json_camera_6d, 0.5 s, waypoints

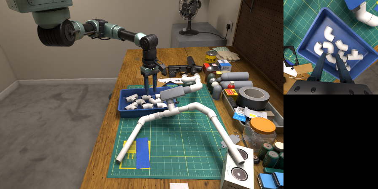R 45 -15 916, 6 84 54, -83 34 -44, 34. Camera 563, -5 -84 -54
{"arm": {"position": [0.045, -0.015, 0.916], "rotation": [0.556, 0.422, -0.716, -0.829, 0.345, -0.441], "gripper": 0.034}}

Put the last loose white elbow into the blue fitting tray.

{"arm": {"position": [0.043, -0.043, 0.898], "rotation": [0.557, 0.423, -0.715, -0.829, 0.344, -0.442], "gripper": 0.074}}
